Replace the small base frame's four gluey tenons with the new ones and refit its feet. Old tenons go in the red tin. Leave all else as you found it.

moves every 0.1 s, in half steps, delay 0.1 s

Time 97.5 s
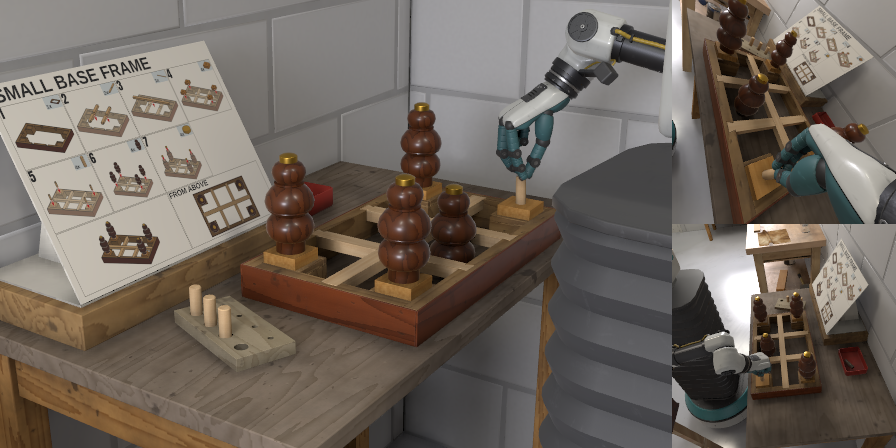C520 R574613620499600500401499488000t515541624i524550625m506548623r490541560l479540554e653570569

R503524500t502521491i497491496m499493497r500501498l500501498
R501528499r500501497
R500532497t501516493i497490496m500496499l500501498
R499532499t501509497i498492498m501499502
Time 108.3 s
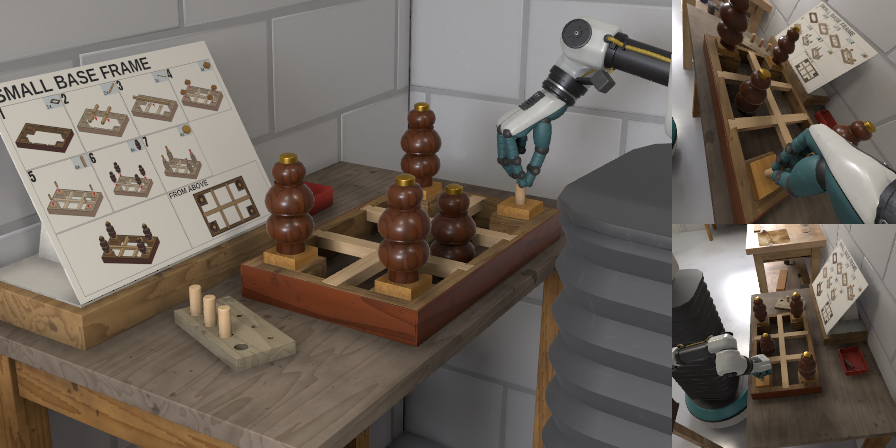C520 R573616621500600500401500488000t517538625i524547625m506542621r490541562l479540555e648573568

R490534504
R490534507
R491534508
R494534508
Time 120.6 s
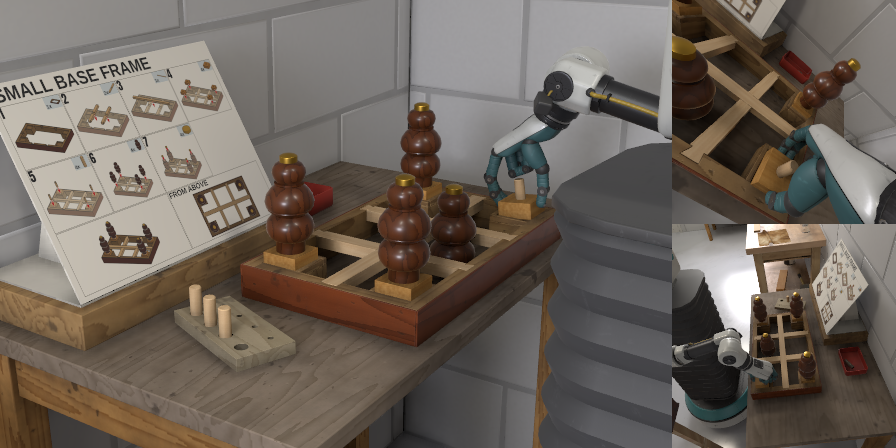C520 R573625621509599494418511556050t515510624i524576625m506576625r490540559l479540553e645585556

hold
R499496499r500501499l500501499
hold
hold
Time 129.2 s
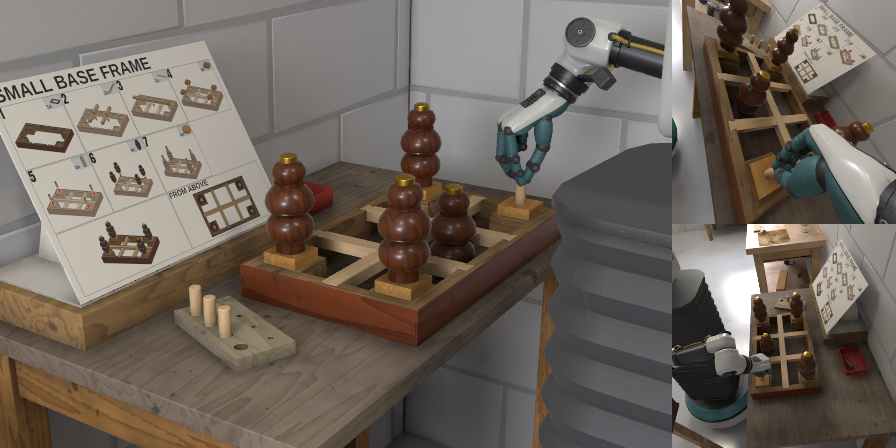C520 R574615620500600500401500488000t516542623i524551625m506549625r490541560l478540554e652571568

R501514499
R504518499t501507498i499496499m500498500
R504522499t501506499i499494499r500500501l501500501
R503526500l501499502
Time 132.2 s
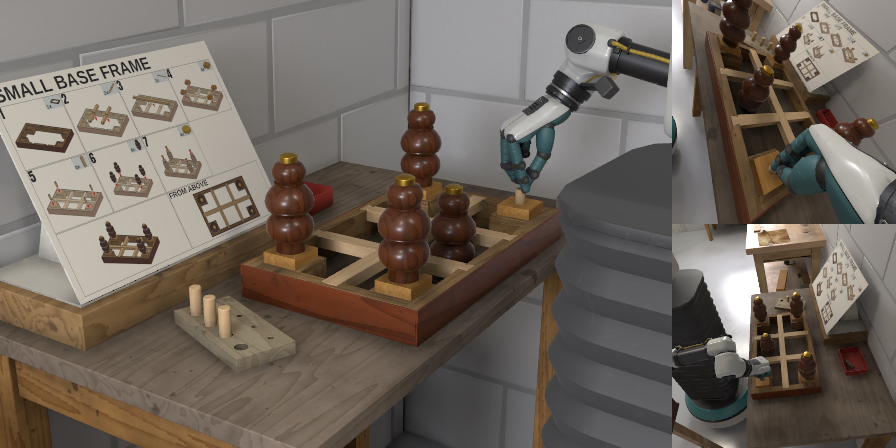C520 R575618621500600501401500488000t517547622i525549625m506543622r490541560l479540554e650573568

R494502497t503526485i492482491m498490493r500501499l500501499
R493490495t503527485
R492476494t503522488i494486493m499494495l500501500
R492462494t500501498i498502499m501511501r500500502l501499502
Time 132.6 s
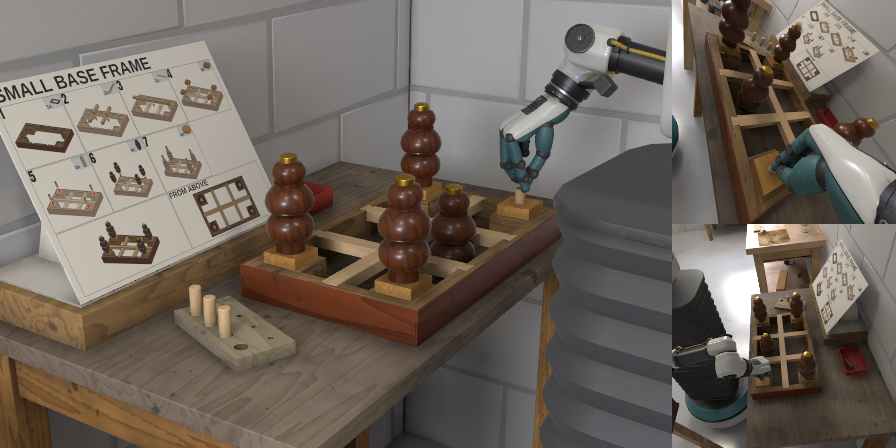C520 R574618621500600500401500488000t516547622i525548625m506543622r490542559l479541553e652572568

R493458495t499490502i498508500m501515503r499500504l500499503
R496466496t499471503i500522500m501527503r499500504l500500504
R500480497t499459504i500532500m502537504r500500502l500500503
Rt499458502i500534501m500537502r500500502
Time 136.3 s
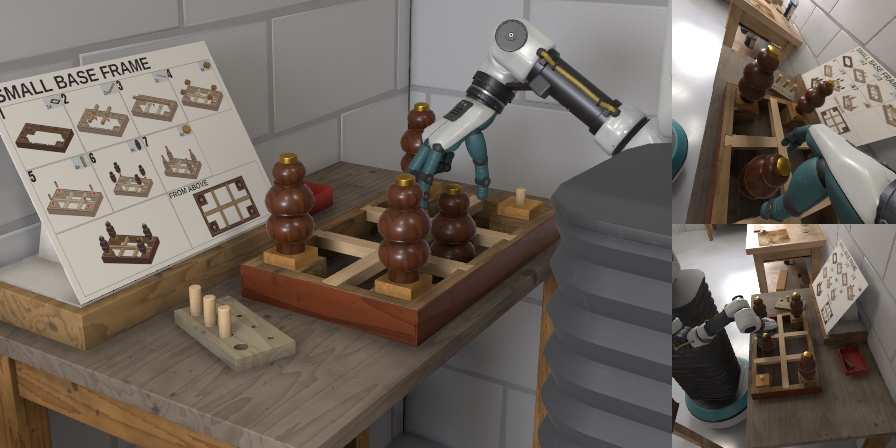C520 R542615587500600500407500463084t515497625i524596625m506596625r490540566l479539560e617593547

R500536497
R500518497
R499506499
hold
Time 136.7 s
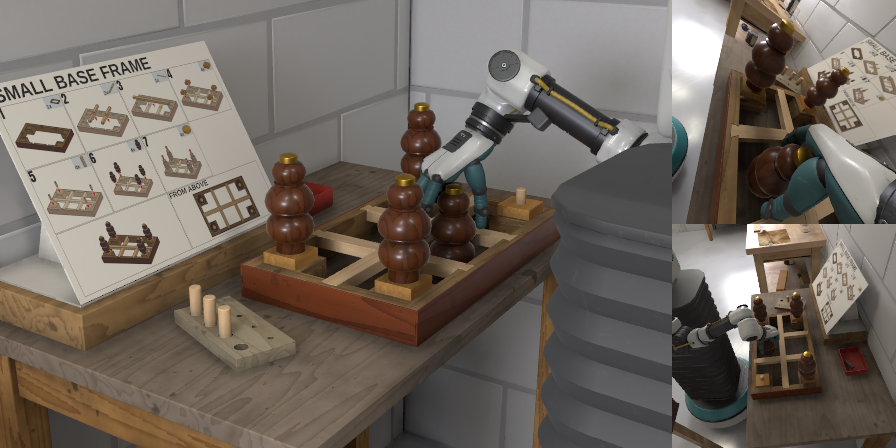C520 R542624587500600500407499463084t515497625i524596625m506596625r490540566l479539560e617594544

hold
Rt500504500i500495500m500495500
hold
Rt500504500i500495500m500495500
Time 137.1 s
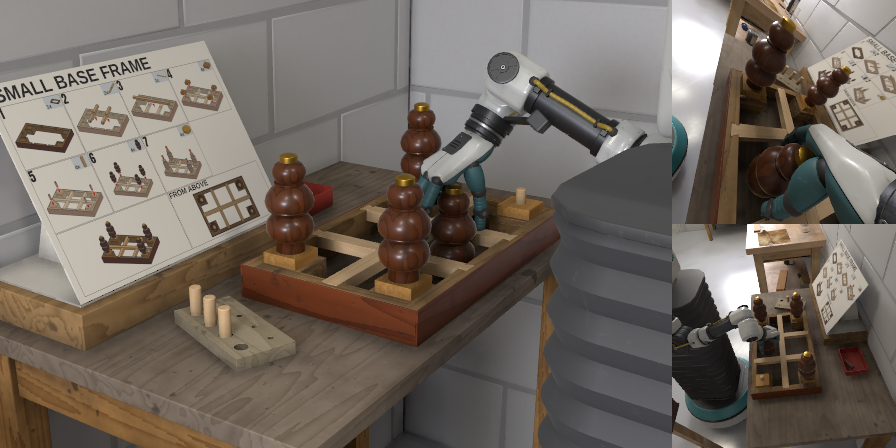C520 R542624587500600500407500463079t515500625i524593625m506593625r490540566l479539560e617594544

Rt500504500i500495500m500495500
Rt500504500i500495500m500495500
Ri500495500m500495500
Rt500504500i500495500m500495500
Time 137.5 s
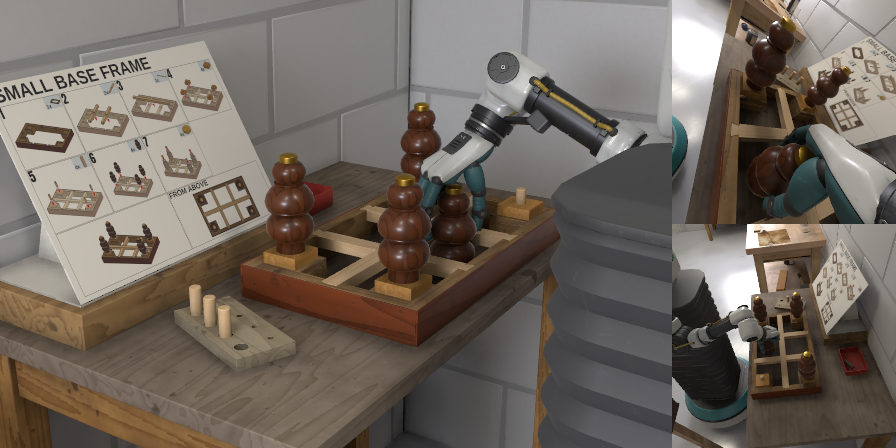C520 R542624587499600500407499463068t515504625i524587625m506587625r490540566l479539560e617594544

Ri500495500m500495500
Rt500504500i500499500m500495500
Rt500499500m500495500
Rt500503500i500498500m500499500
Rt500511500i500494500m500496499r500500498l500500498
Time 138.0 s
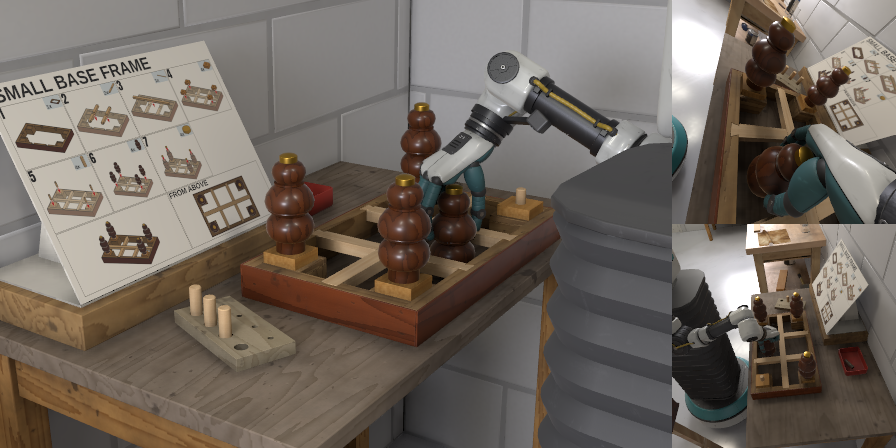C520 R542624587499600500407499463063t515505625i524584625m506581625r490540566l479539560e617594544

Rt501519499i499491500m500494499r500500497
Rt501520498i499491499m500492498r500500497l501500497
R500494497t501520498i499489499m500491498r500500497
R500490497m500490498r500500497l501501498
R500482497r500500497l500500498
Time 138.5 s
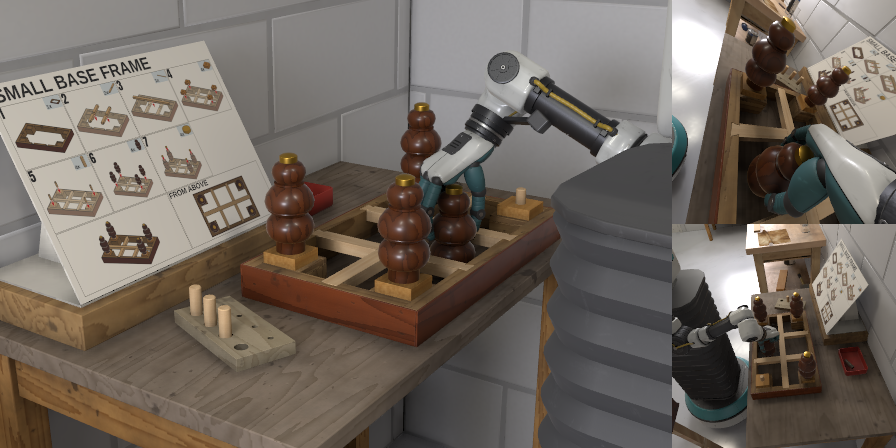C520 R542624587500600500407500463059t515508624i524583625m506581625r490540563l479539557e617594544

R500472497r500500497l500500498
R500462497
R499450499r500501497l500501498
R499446499
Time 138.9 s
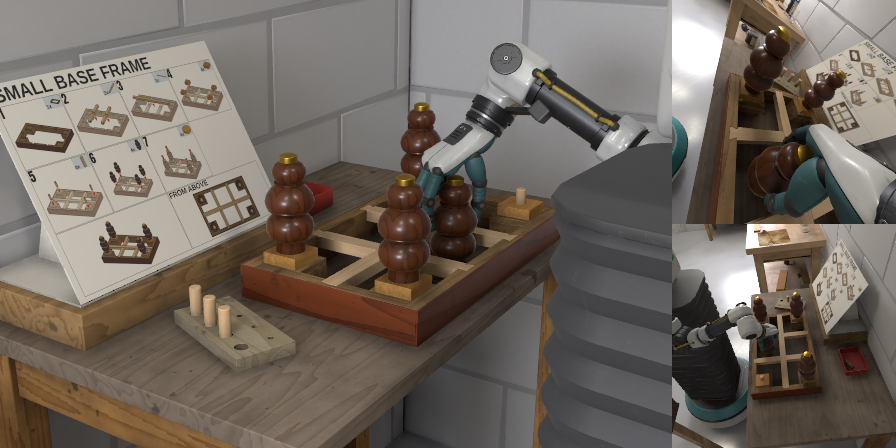C520 R542620587500600500407500463059t515508624i524583625m506581625r490540559l479540554e617594546

R500450497
R500460497r500501499l500501498
R500476497
hold
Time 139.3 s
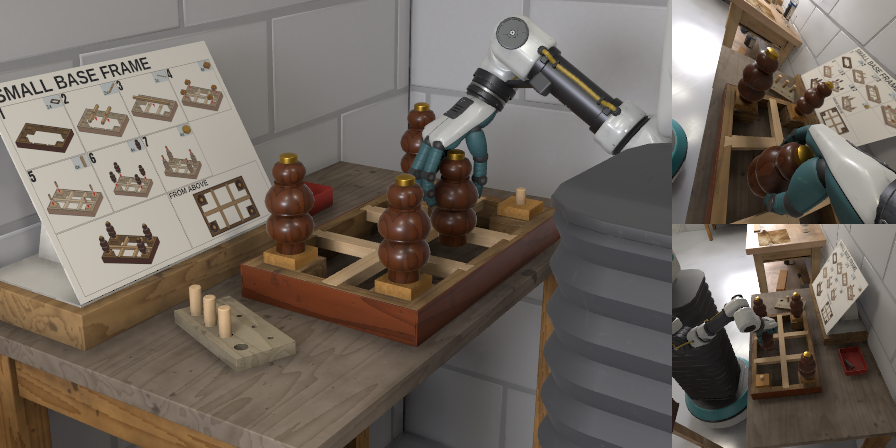C520 R542611587500600500407500463059t515508624i524583625m506581625r490541557l478541552e617592549

Rr499501499
hold
R503494500
R514488512500502500500
R527478529500506500500
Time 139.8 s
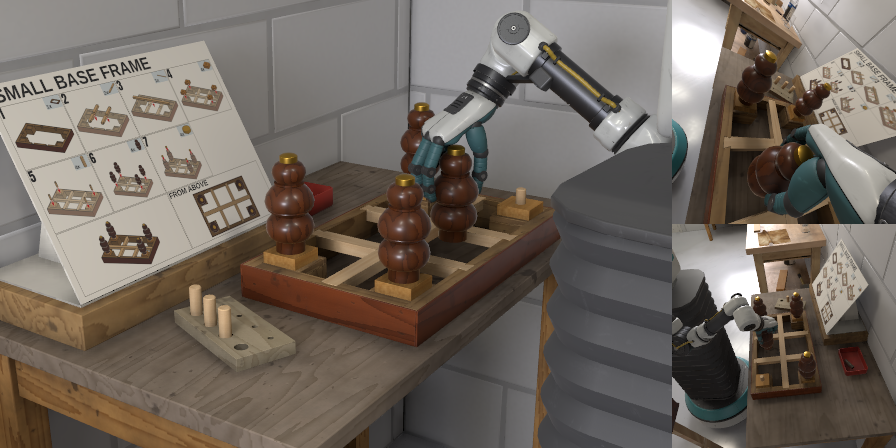C520 R542610587500600500407500463059t515508624i524583625m506581625r490542556l478542551e617592549

R545470546500512500500
R557464559500514500500
R564462566500516500500
R568460571500516500500
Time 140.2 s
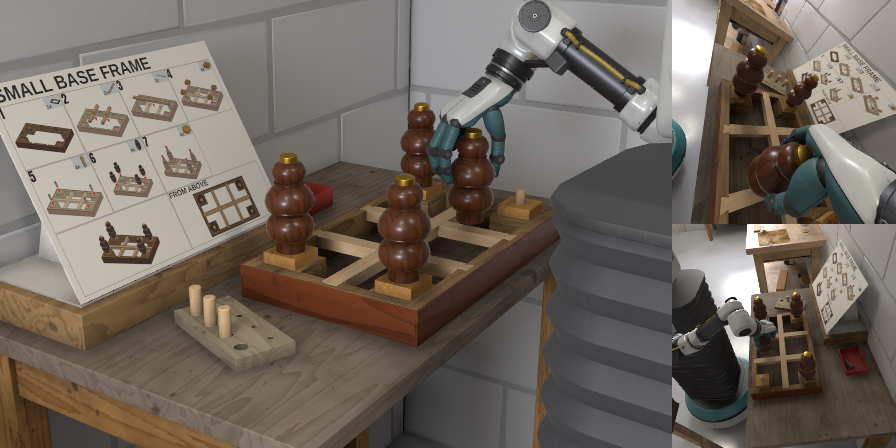C520 R551605597500600500405500470059t515508624i524583625m506581625r490542556l478542551e629586560

R569462572500518500500
R569466572500518500500
R563476565500514500500
R554488556501512499500
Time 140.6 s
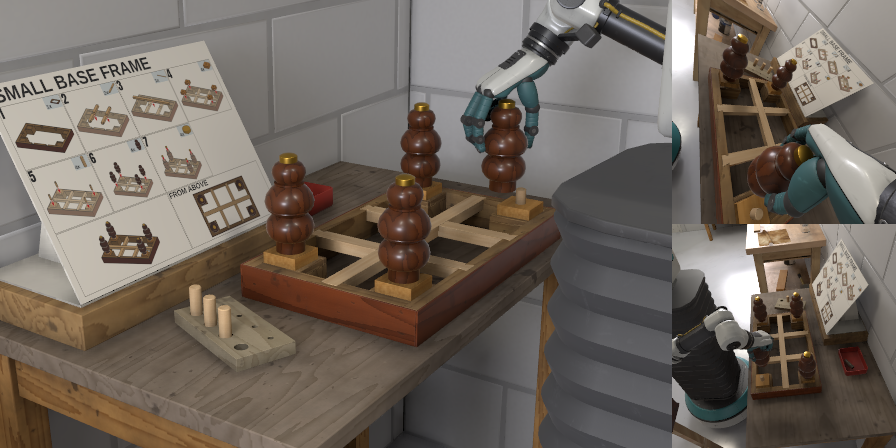C520 R564599611500600500402500481059t515508624i524583625m506581625r490542556l478542551e649570571

R531508531501508499500
R509522510
R500518500
hold
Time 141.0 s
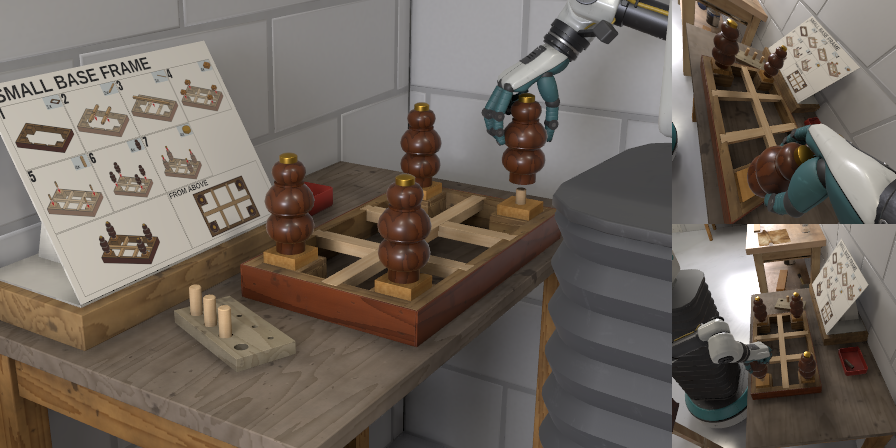C520 R573600621500600500401500488059t515508624i524583625m506581625r490542556l478542551e655563573

hold
hold
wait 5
R500498497
R500502497
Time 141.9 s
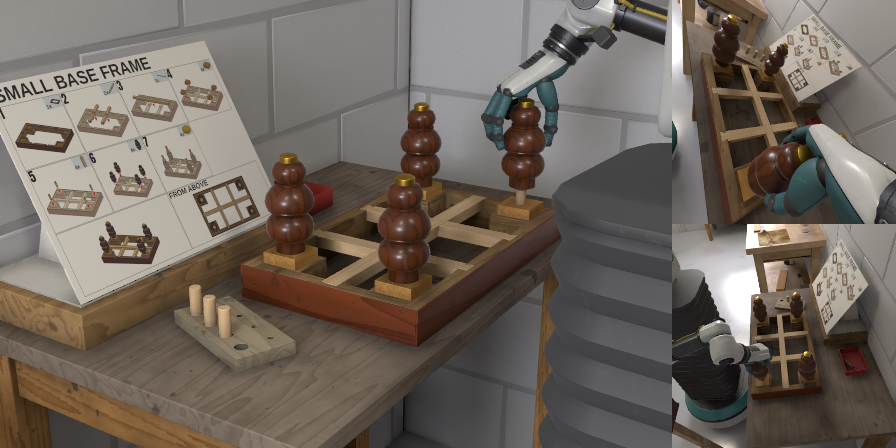C520 R573601621500600500401500488059t515508624i524583625m506581625r490542556l478542551e655564573

R499504499
R500500500
R500496500
R499496499
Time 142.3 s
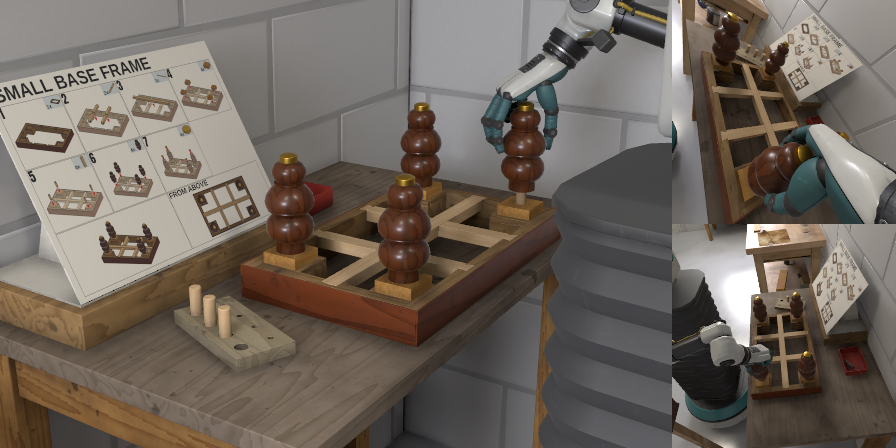C520 R573602621500600500401500488059t515508624i524583625m506581625r490542556l478542551e654565573

R497496497
R497496494
R499496493
R502496493
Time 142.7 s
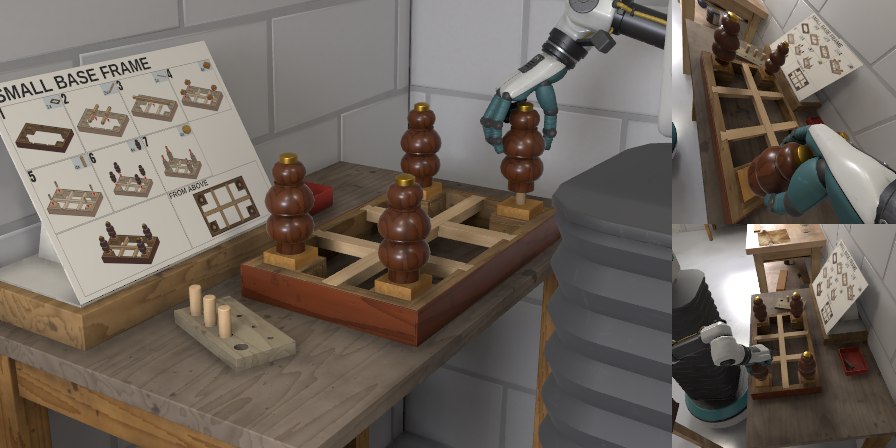C520 R573602621500600500401500488059t515508624i524583625m506581625r490542556l478542551e654565573

R503496497
R501496501
hold
R499496499
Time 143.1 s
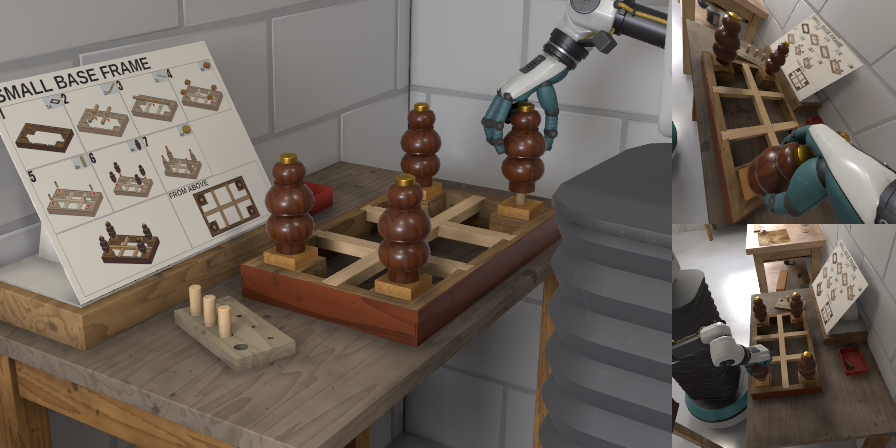C520 R573602621500600500401500488059t515508624i524583625m506581625r490542556l478542551e654565573

hold
R499498496
hold
R499500499
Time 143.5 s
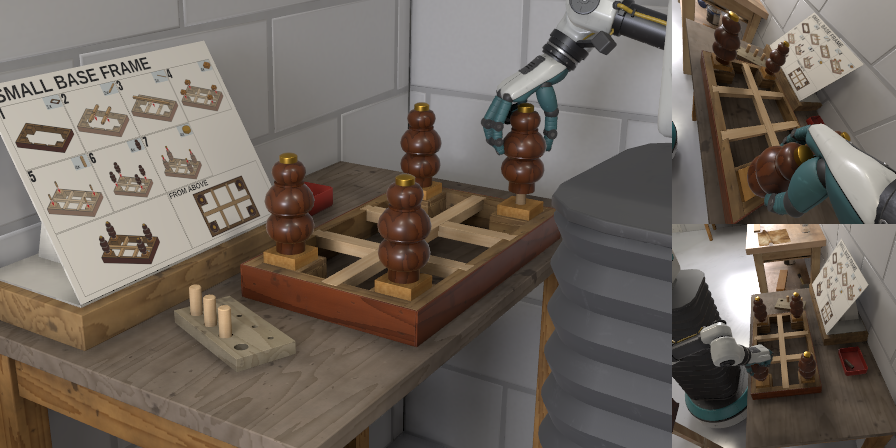C520 R573603621500600500401500488059t515508624i524583625m506581625r490542556l478542551e654565573

R499502499
R500506497
R499506496
R500506497
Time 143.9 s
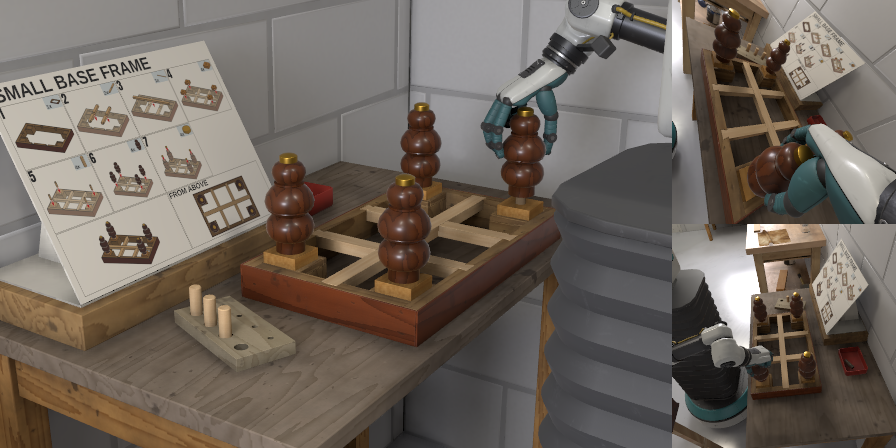C520 R573604621500600500401500488059t515508624i524583625m506581625r490542556l478542551e654566572

R500506497
R500508497
R499508499
R499508499
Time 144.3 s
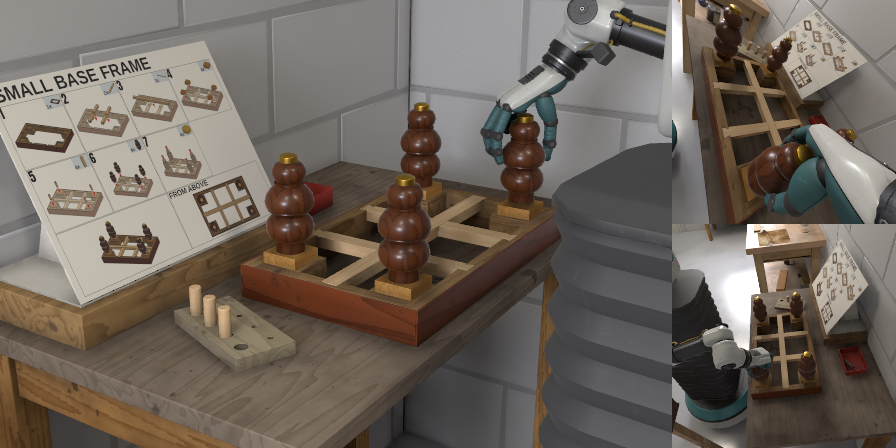C520 R573607621500600500401500488059t515508624i524583625m506581625r490542556l478542551e653567571

R500504497
hold
hold
hold
Rt500510500i499494500m500495500
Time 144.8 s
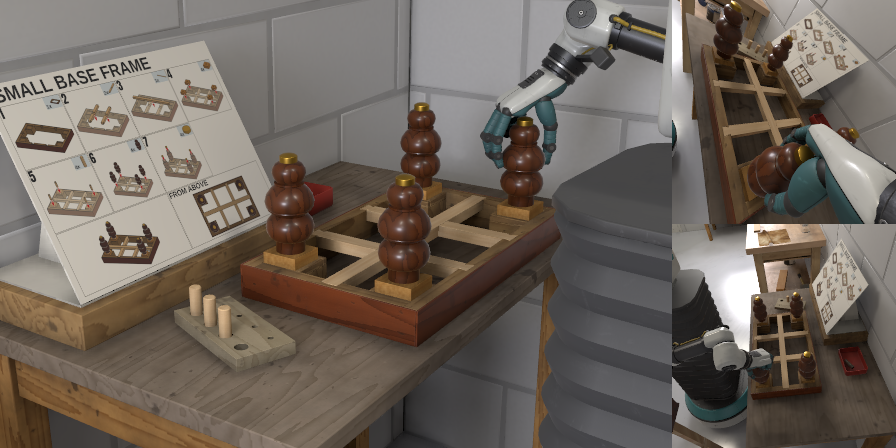C520 R573608621500600500401500488060t515508624i524584625m506581625r490542556l478542551e653568571

Rt501500500i500500501m500499500
Rt500498500i500502500m500502500
Rt500496500i500504500m500504500
Rt500491500i500511499m500513500r500499502l500499501
Rt500489500i500511500m500514500r501497503l501497503
Rt500494500i500507500m500509500r500499506l501498505
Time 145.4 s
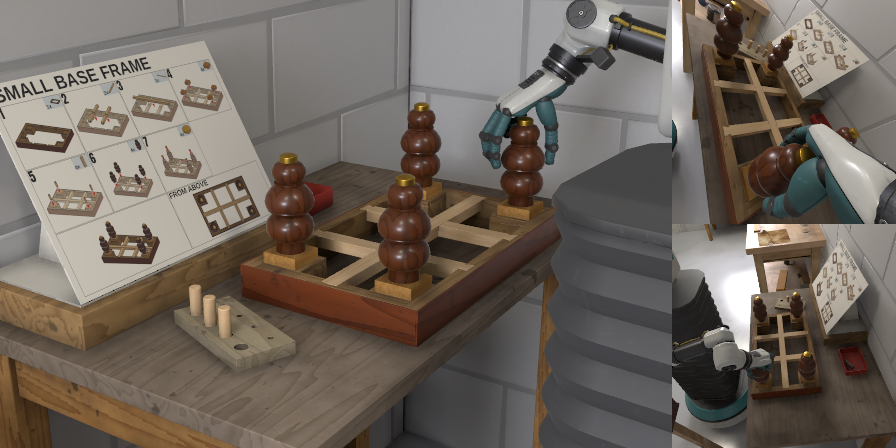C520 R573608621500600500401500488076t515500625i524592625m506590626r490541557l478541552e653568571

R499498499t500499500r500500504
R497496500t500502500r500499504l500500502
R498492504r500500503l500500502
R498474507
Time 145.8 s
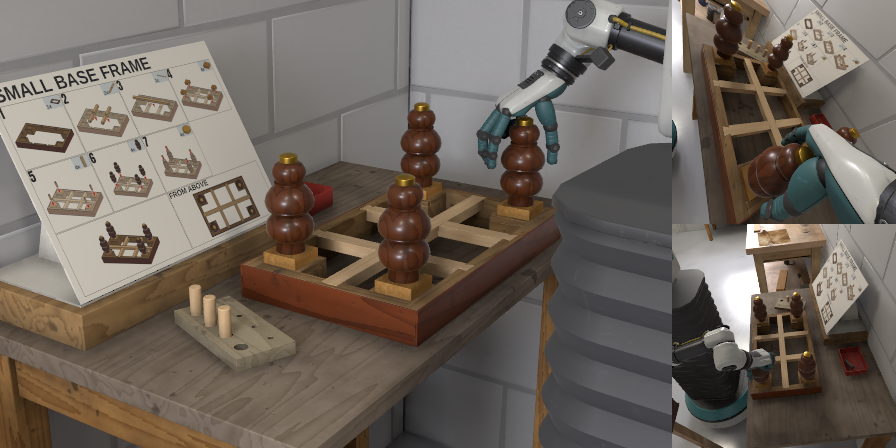C520 R573608621500600500401500488084t515497625i524596626m506596625r490540563l478539556e652568571

R498446510r500500502
R498434507t500511500i500489500m500488500r500500502l501500503
R499436501
R497438500500502500500t500510500i500490500m500490500
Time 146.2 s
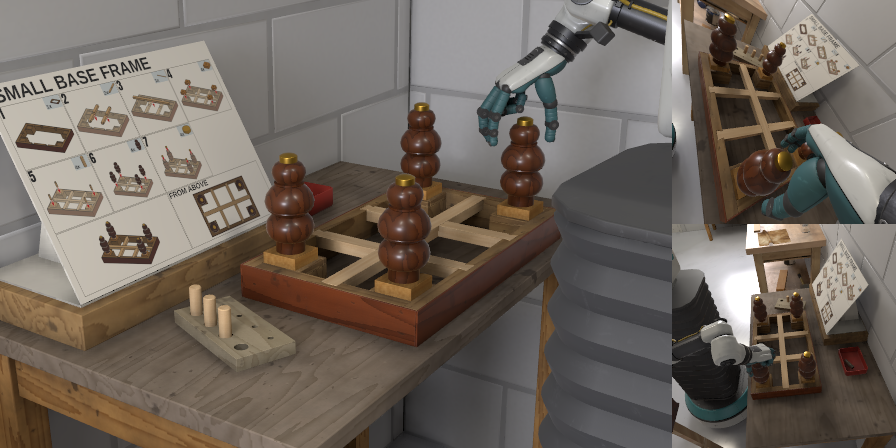C520 R573598623500600500401500488071t515503625i524590626m506589626r490540566l479539559e652564574

R491430502500506500500t500503500i500499500m500499500l500500499
R478436509500516500500t500502500i500498500m500498500l500500499
R462458518500526500500t500504500i500497500m500496500r500500499
R451476526500534500500t500501500i500498500m500499500r500501500l500500501
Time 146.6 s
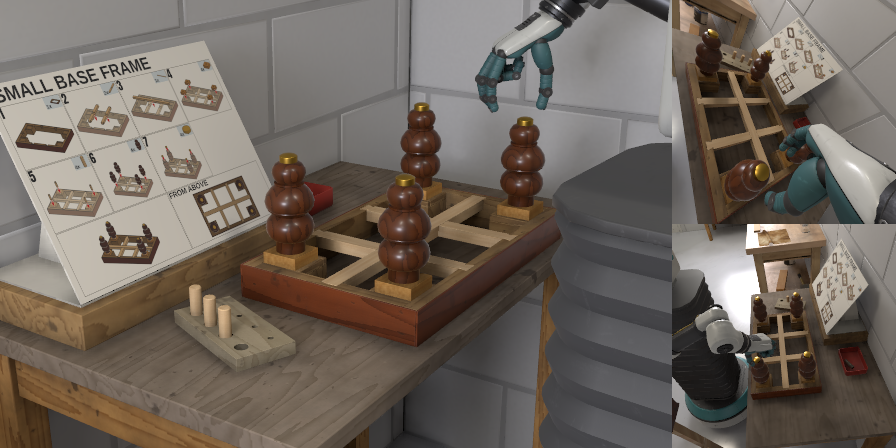C520 R570586625500600500400500496059t515510625i524584626m506584626r490540566l479539559e651560577

R449484528500536500500t500506499i500497499m500497499r500500499l501500500
R451488529500536500500t500499500i500500499m501501500r500500501l500500501
R452490528503534500500i500501500
R451490526503536500500m500502500
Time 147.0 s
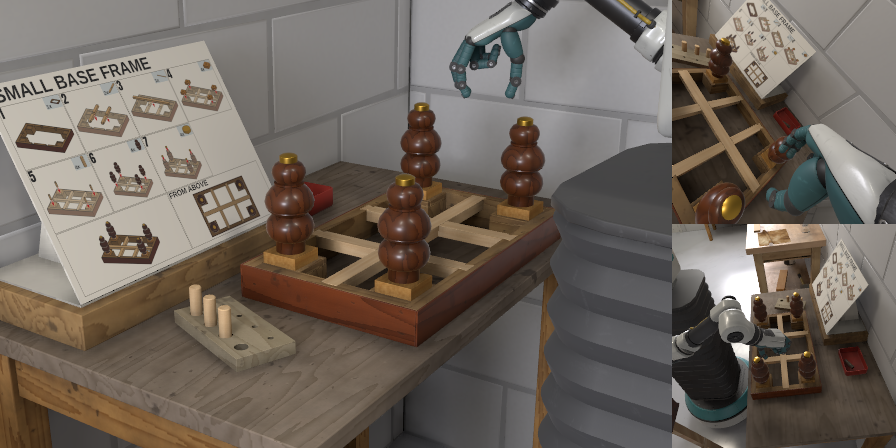C520 R559583632500600499402500522054t515513624i524582625m506582625r490540566l479539560e634568576

R451492526500536500500
R451494526500536500500
R451496526501536499500
R454496526501534499500
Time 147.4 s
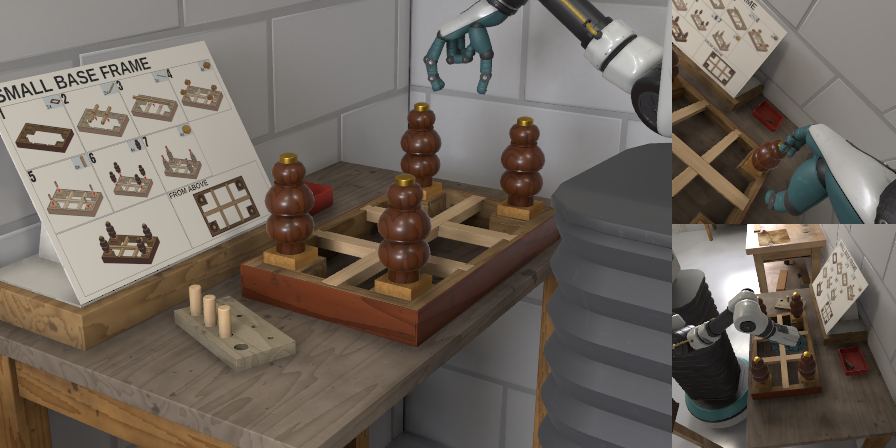C520 R549582638500600499412500547057t515511625i524583625m506583625r490540566l478539560e615572574

R454498526503534500500
R457502524503532500500
R461504520501528499500
R468508516501524499500
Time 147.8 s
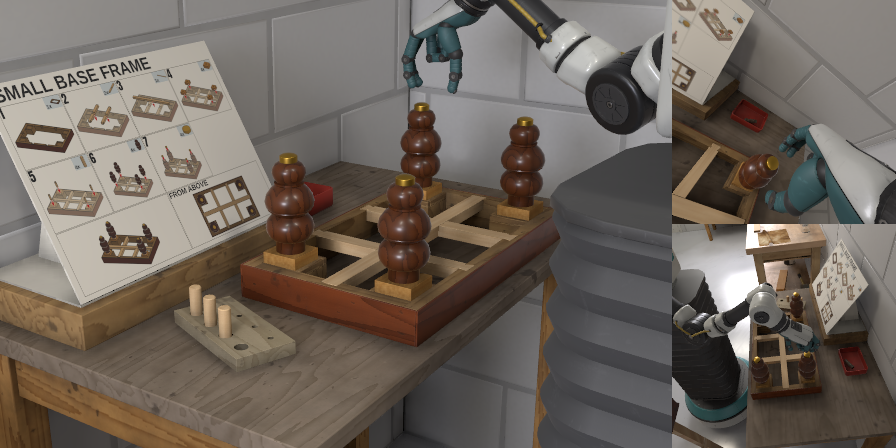C520 R539583644500600499425500567057t515511625i524583625m506583625r490540566l478539560e599570571

R480512511503516500500
R488510505503510500500
hold
hold
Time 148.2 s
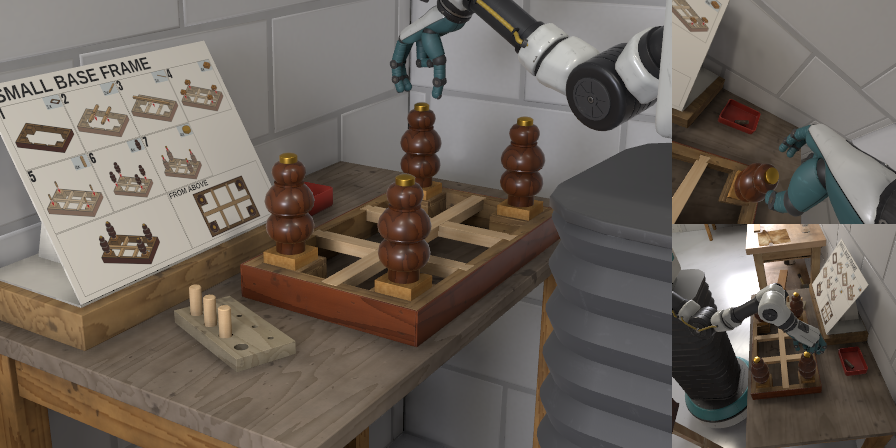C520 R535585646500600500433500574057t515511625i524583625m506583625r490540566l478539560e592569569

hold
hold
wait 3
R503508497
R504522496
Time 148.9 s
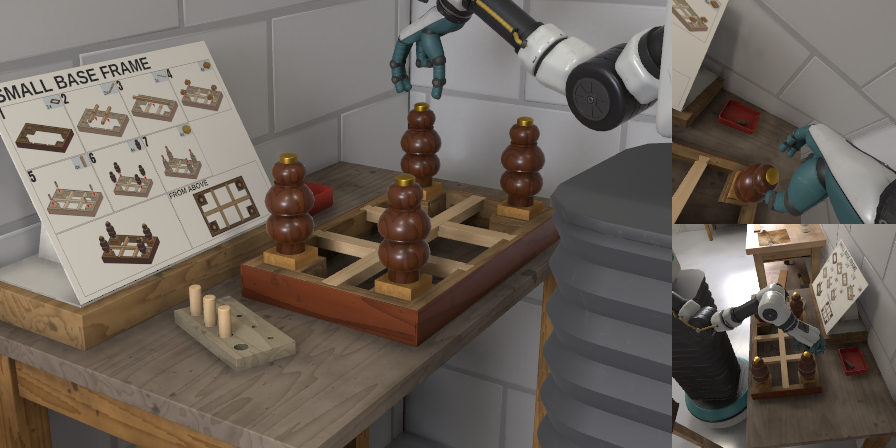C520 R535585646500600500433500574057t515511625i524583625m506583625r490540566l478539560e592569568

R504534496
R503538497
R500534497
R500528497t500501500
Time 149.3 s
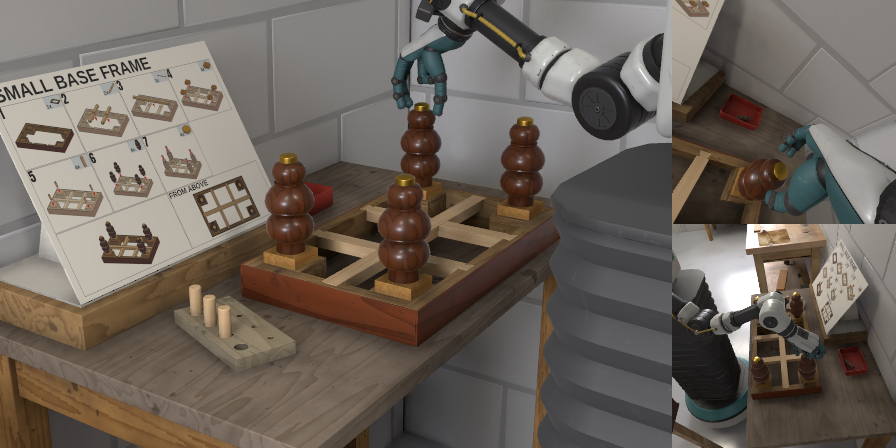C520 R535593646500600500433500574057t515511625i524583625m506583625r490540566l478539560e594572567

R500516497t500505500i500498500m500498500r500500499l501500499
R500506497t500502500i500497500m500497500l501500500
Rt500505500l500500499
Rt499500500i500499500m501500500l500500501
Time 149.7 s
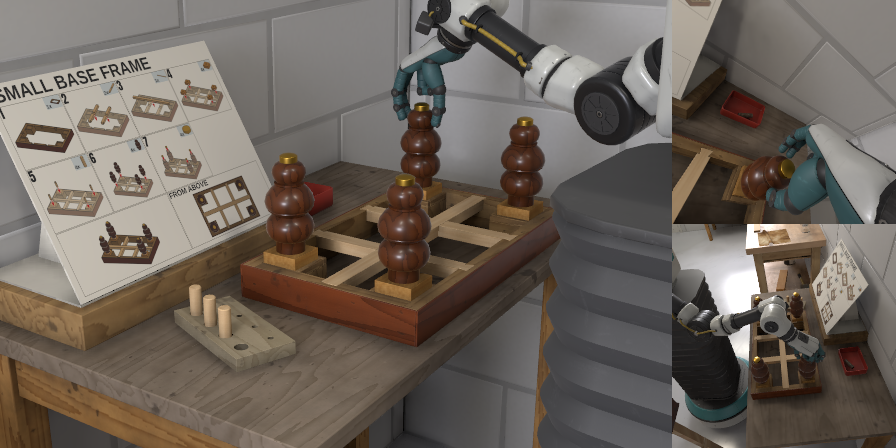C520 R535597647500600500433500574052t515514625i524581625m506581625r490540566l479539560e594573566

Rt500504500i500495500m500495500l500500501
Rt500504500l501500500
Ri500495500m500495500
Rt500498500i500495500m500495500
Ri500495500m500495500
